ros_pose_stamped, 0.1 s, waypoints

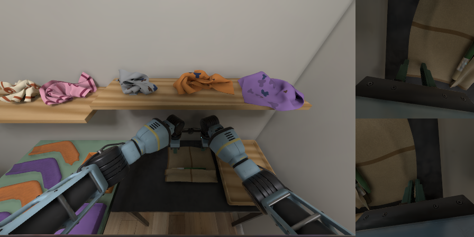R 574 -151 13, 0 0 -100, 100 -2 0, 6. L 568 15 17, 0 1 -100, -100 -1 0, 31. Base. Head 0 42. Camera 165 0 621, 74 0 -67, 0 -100 0
right_pose: {position: {x: 0.5743, y: -0.1511, z: 0.0132}, orientation: {x: -0.713, y: -0.701, z: -0.002, w: 0.000}}
right_gripper: {position: 0.0060}
left_pose: {position: {x: 0.5678, y: 0.0153, z: 0.0171}, orientation: {x: -0.710, y: 0.704, z: 0.004, w: 0.002}}
left_gripper: {position: 0.0310}
base: {forward: 0.0000, left: 0.0000, turn_left: 0.000}
head: {pan: 0.001, tilt: 0.733}

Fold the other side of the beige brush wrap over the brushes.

right_pose: {position: {x: 0.5738, y: -0.1514, z: 0.0092}, orientation: {x: -0.714, y: -0.701, z: -0.001, w: 0.002}}
right_gripper: {position: 0.0074}
left_pose: {position: {x: 0.5685, y: 0.0150, z: 0.0170}, orientation: {x: -0.711, y: 0.703, z: 0.005, w: 0.002}}
base: {forward: -0.0003, left: 0.0000, turn_left: 0.000}
head: {pan: -0.001, tilt: 0.727}
